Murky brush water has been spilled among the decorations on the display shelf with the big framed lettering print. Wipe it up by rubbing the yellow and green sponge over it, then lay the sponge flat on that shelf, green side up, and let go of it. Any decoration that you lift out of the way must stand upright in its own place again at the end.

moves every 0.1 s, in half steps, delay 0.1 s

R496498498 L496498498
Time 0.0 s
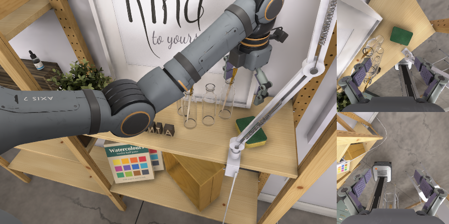C549 R590609262500600500548500412106e522580225 L537609357500600500548500412106e470580320

R496492498 L496492498
R496478498e504474502 L497478497e504474502
R497460500e504456502 L499460498e504456502
R497446500e504442502 L497444497e504442502
R496442498e504442502 L496442498e504442502
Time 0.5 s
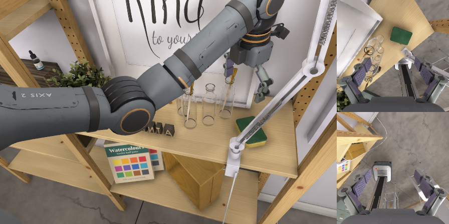C549 R590604263500600500548500413106e523575225 L538605357500600500548500413106e470575320

R496446498e504444502 L496446498e504444502
R497460497e503450500 L496460498e501450502
R499478498e500466500 Le500466500
hold
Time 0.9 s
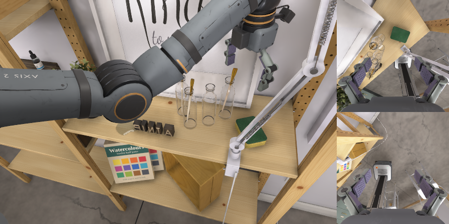C549 R590596262500600500548500413106e522566225 L537596357500600500548500412106e470567320

hold
hold
hold
hold
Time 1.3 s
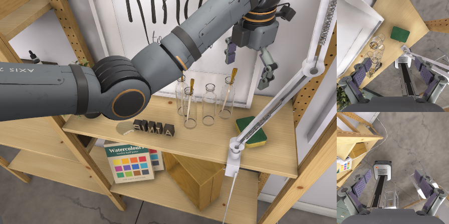C549 R590595263500600500548500413106e522566225 L537596357500600500548500412106e470567320

L521494506510502487500
R496498498 L544494516518504475500
L559494519522506467500
L558498517521508462500
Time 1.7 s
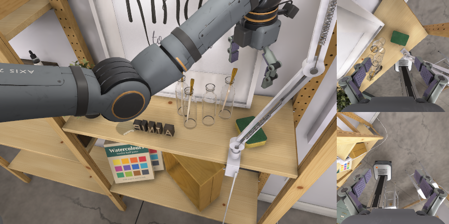C549 R590595263500600500548500413106e522566225 L542595359509599506547501412106e470568319

L554508512520510461500
L552522507517514460500
L548548499512518464500
L544572490509524470500
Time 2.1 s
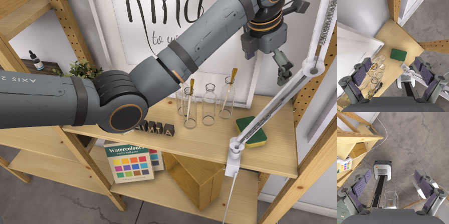C549 R590595263500600500548500413106e522566225 L553598361532593516541501409106e466575316

L534596482504530486500
L524610475500532503500
L506616472496530517500
L488614473492526522500
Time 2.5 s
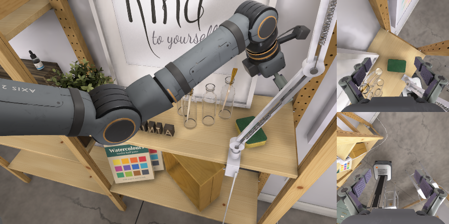C549 R590595263500600500548500413106e522566225 L559616358540591510524500403106e465577315

L474602477492518519500
L466588481495512512500
L471554487497506505500
hold
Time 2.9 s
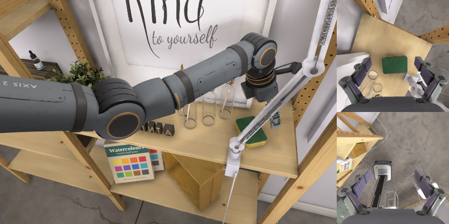C549 R590595263500600500548500413106e522566225 L556635355530595502513498401106e465576315

hold
hold
L497498497
L496502498
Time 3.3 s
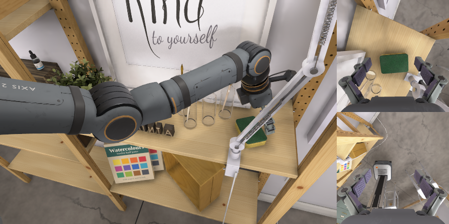C549 R590595262500600500548500413106e522566225 L555636354530595502512498401106e465577315

L491520495502504496500
L484538493504506492500
L478550492502508490500
L478548492502506490500
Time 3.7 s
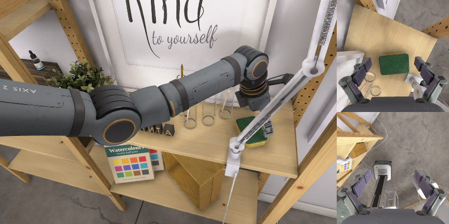C549 R590595263500600500548500413106e522566225 L553641354533594502510499401106e462581314

R496498498 L482540494501506492500
L485530494
L489516496499502496500
hold
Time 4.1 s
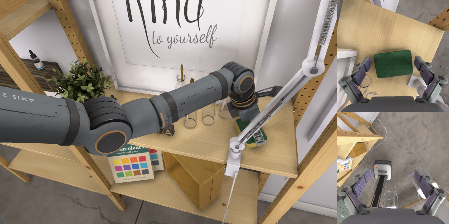C549 R590595263500600500548500413106e522566225 L551648353537593501507499400106e458585313

L496500498
hold
hold
hold
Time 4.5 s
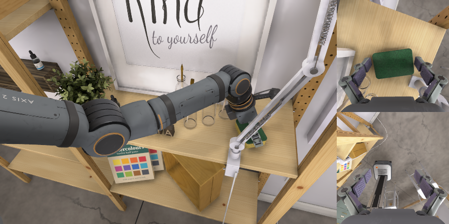C549 R590595262500600500548500413106e522566225 L550649353538593501506498400106e458585313

hold
L495496497
L495494497
hold
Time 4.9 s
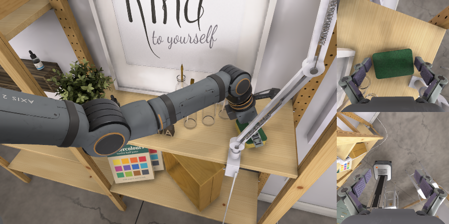C549 R590595263500600500548500413106e522566225 L550649353538593501507498400106e457585313

hold
hold
L497496497500500500460
hold
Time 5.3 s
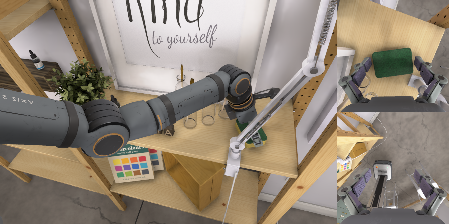C549 R590595262500600500548500413106e522566225 L550649353538593501507498400106e457585313

hold
hold
hold
hold
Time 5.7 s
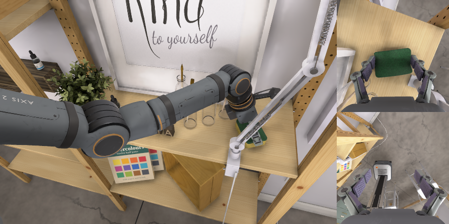C549 R590595262500600500548500413106e522566225 L550648352538593501507498400077e457585313

hold
hold
L497506500
hold
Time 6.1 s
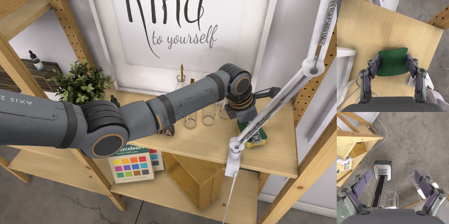C549 R590595262500600500548500413106e522566225 L550648352538592501507498400068e457585313

hold
L500476500497494503500
L505444503494486505500
L515408509491480502500
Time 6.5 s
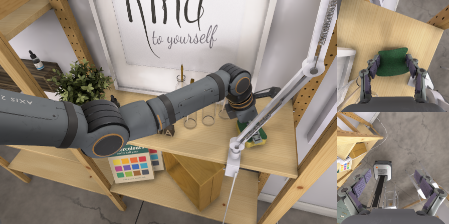C549 R590595262500600500548500413106e522566225 L550646353537593501509497400067e458585313

L519388510490474498500
L516382510490470490500
L511388507490466488500
L505402503490462485500
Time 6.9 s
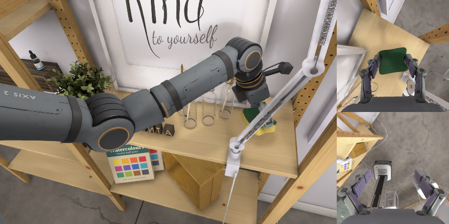C549 R590595263500600500548500413106e522566225 L554626355539592502525491404067e460583314

L500416500492460484500
L495432497492460484500
L487444497492462484500
L482452497492462484500
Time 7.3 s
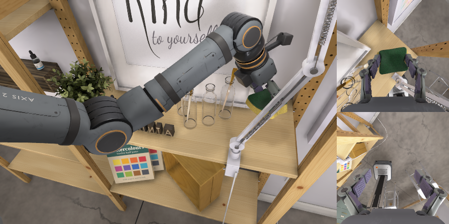C549 R590595263500600500548500413106e522566225 L554611355547588508547482414067e458585312

L475458497491460486500
L469462497491460486500
L465466498491460486500
L458472499491460486500
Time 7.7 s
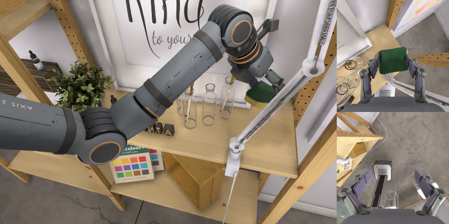C549 R590595262500600500548500413106e522566225 L550604355553584516565473429067e453590309

L450474499491460489500
L438476497491460489500
L425480494492460491500
L408488485491460492500
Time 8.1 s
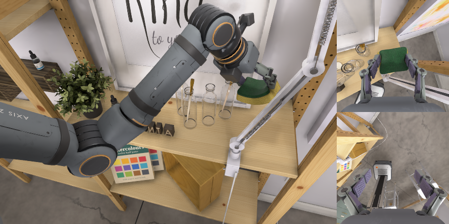C549 R590595262500600500548500413106e522566225 L540599354554580525578463449067e447595305

L394496475491460495500
L385508467490464498500
L383520464491468502500
L379530470491470505500
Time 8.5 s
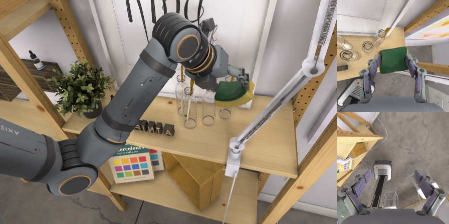C549 R590595262500600500548500413106e522566225 L521599350550580533586458472067e434602297

L379536478494470508500
L379540491495468512500
L379542498494468515500
L381544509496464517500
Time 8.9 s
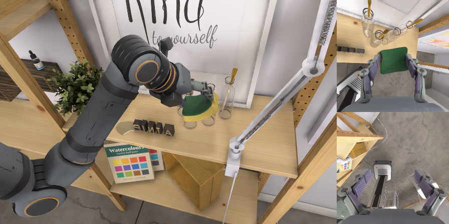C549 R590595262500600500548500413106e523566225 L500605346540583539592461491067e417605293

L384546520497462518500
L393546528497460518500
L401544534496460517500
L408540536494460515500
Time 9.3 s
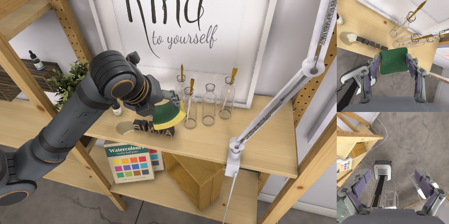C549 R590595262500600500548500413106e523566225 L480614350521587544594470515067e398603304

L414536537494460515500
L420534532493458514500
L425530528492458509500
L432528525492458506500
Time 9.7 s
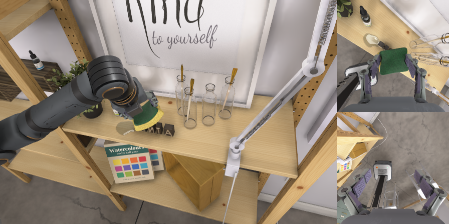C549 R590595263500600500548500413106e523566225 L464621356502590543589479540067e385593320

L437526521492458506500
L443524518492458506500
L447522515491458505500
L453520512491458505500
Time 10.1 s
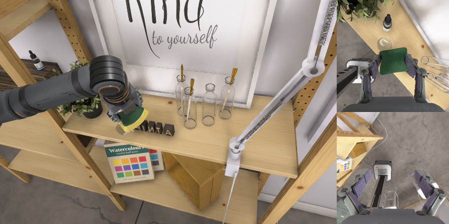C549 R590595263500600500548500413106e523566225 L453626361488592538576484563067e379583331

L458520509491458505500
L464522506491460505500
L468522505493462504500
L474524503494466505500
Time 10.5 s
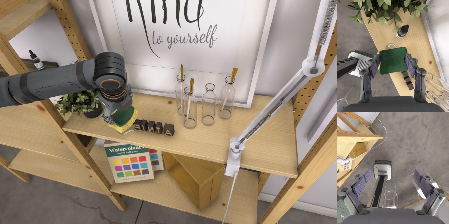C549 R590595263500600500548500413106e523566225 L446631363476593527557490581067e379579335

L478522502494468508500
L483522501494470508500
L484520500494474508500
L489514499495484504500
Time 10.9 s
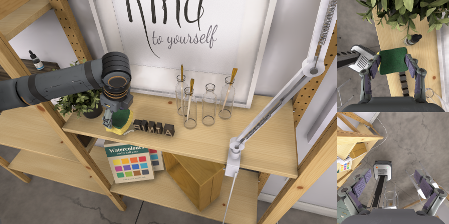C549 R590595263500600500548500413106e523566225 L443635364468593518540496592067e382583333

hold
L497498497500498500500
hold
hold
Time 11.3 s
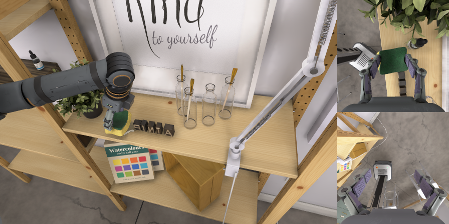C549 R590595263500600500548500413106e522566225 L442637364465593514535499594067e383584332

L498516494
L496534493500502500500
L494546489
L495544491502504499500
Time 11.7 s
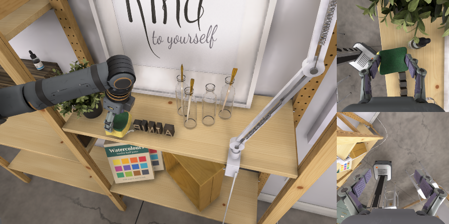C549 R590595263500600500548500413106e523566225 L441641363465593514535499594067e384587328

L496540493
L496532495
L488522502500500500500
L481512508
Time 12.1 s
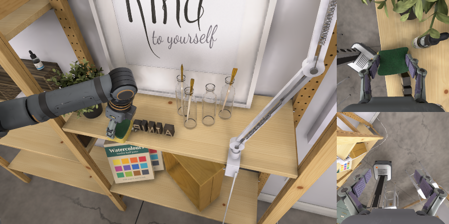C549 R590595262500600500548500413106e523566225 L441647362466593515536498593068e384590324

L476506515
L475506513
L476504502
L478504489
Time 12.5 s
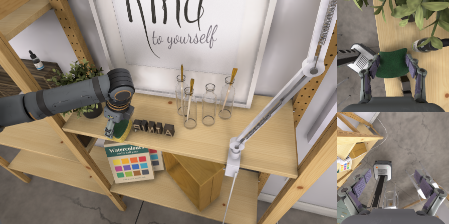C549 R590596262500600500548500413106e523566225 L438648364466593515536498593068e381586328

L484502480
L487502477
L498502478
L510502484
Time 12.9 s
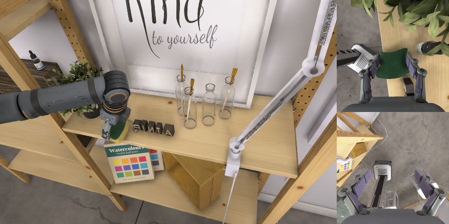C549 R590595263500600500548500413106e523566225 L437648361466593516536497593068e379586326

L523502487
L525502490
L523502502
L516502520
